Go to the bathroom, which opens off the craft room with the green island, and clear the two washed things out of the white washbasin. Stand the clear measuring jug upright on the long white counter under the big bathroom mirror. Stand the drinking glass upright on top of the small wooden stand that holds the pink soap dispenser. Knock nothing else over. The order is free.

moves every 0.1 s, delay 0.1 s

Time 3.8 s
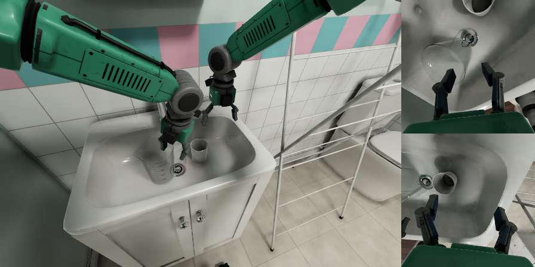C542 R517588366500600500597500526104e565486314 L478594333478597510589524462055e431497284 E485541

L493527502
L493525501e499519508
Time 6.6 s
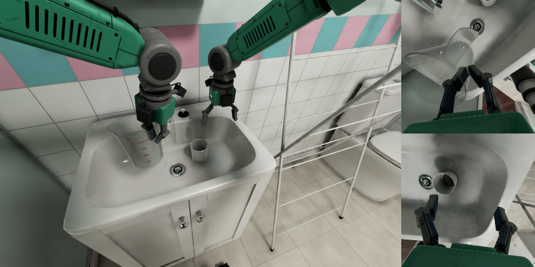C542 R517589366500600500597500526104e565486314 L469571328479597509590523462006e420484276 E485541

R478517493 L462467482
R471524491 L454478477e460487474
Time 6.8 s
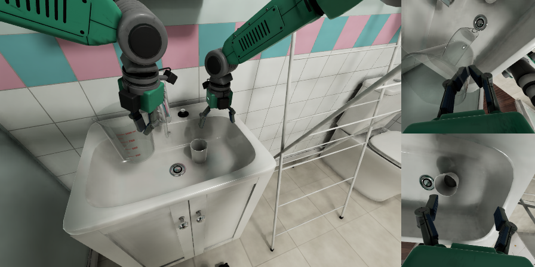C542 R514591365500600500597500526104e563487315 L462563326479597509590523462006e414480271 E485541

R468527490 L451484476e459491474
R470526491 L454486478e462494474
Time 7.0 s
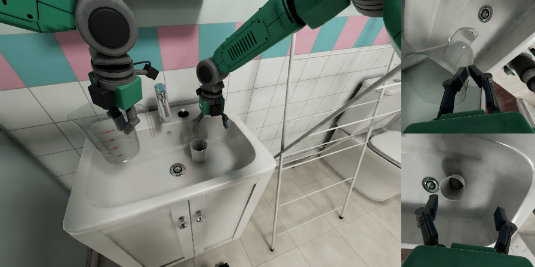C542 R507597363500600500597500526104e558490316 L453559321480597510590522462006e406476264 E485541

R477521492 L465488483e472497479
R484514494 L477491488500500501500e482499486
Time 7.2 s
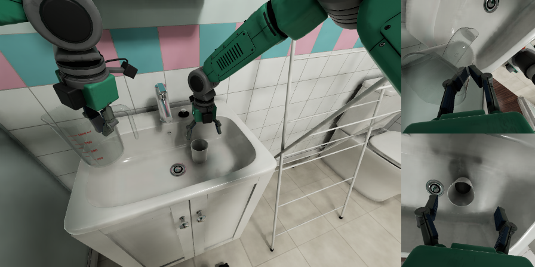C542 R501604361501600500597499526104e551496318 L443556316480598510590522462006e395474256 E485541

R493505497 L489495493
hold
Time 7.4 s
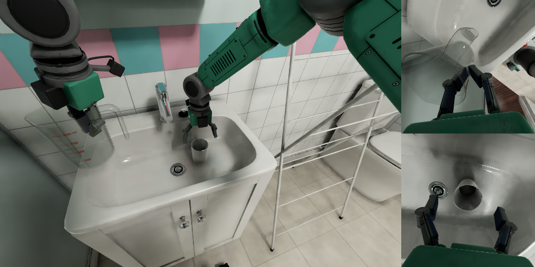C542 R499606361501600500597499526104e549496318 L440555315480597510590522462006e394474255 E485541

hold
hold
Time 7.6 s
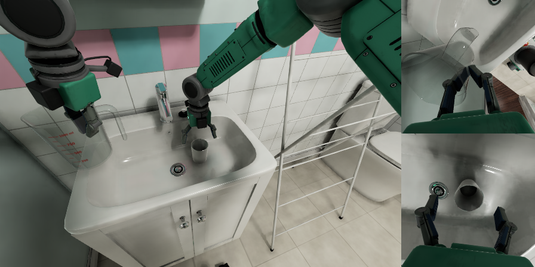C542 R499606361500600500597500526104e549497318 L440555314479597509590523462006e393474254 E485541

hold
hold
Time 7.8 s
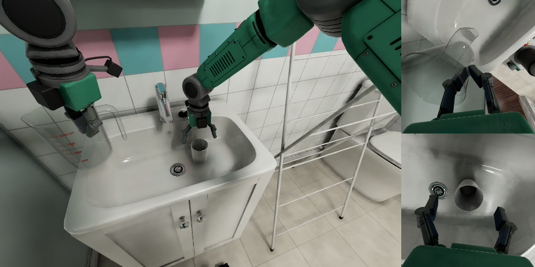C542 R499606361500600500597500526104e549497318 L440555314479597509590523462006e393474254 E485541

R501499499
R502499499 L502498500
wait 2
